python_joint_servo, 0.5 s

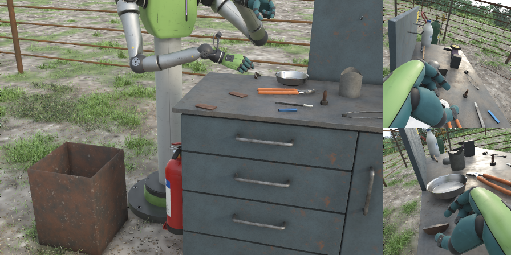R joints 29 3 -54 92 34 -36 48, 473 239 933, -15 79 -59, 92 33 21, 19, tips 15 23 124, 15 70 125, 7 43 74, -10 40 66, -21 39 59. L joints 42 34 -26 128 0 -99 103, 589 249 1181, 78 -25 -58, -43 -88 -20, 18, tips 15 -23 124, 15 -70 125, 7 -43 74, -10 -40 66, -21 -39 59. Camera 2199 -747 1409, -86 35 -37, 37 93 0
right.servo_j([0.512, 0.048, -0.946, 1.597, 0.596, -0.635, 0.831])
right.gripper.move(0.019)
right.move_thumb(0.015, 0.023, 0.124)
right.move_index(0.015, 0.070, 0.125)
right.move_middle(0.007, 0.043, 0.074)
right.move_ring(-0.010, 0.040, 0.066)
right.move_little(-0.021, 0.039, 0.059)
left.servo_j([0.728, 0.597, -0.451, 2.227, -0.008, -1.732, 1.790])
left.gripper.move(0.018)
left.move_thumb(0.015, -0.023, 0.124)
left.move_index(0.015, -0.070, 0.125)
left.move_middle(0.007, -0.043, 0.074)
left.move_ring(-0.010, -0.040, 0.066)
left.move_little(-0.021, -0.039, 0.059)

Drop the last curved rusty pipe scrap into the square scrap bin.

right.servo_j([0.521, -0.035, -1.023, 1.447, 0.518, -0.529, 0.881])
right.gripper.move(0.011)
right.move_thumb(0.016, 0.030, 0.123)
right.move_index(0.016, 0.063, 0.124)
right.move_middle(0.007, 0.044, 0.072)
right.move_ring(-0.010, 0.040, 0.064)
left.servo_j([0.727, 0.597, -0.450, 2.227, -0.007, -1.732, 1.790])
left.move_index(0.015, -0.069, 0.125)
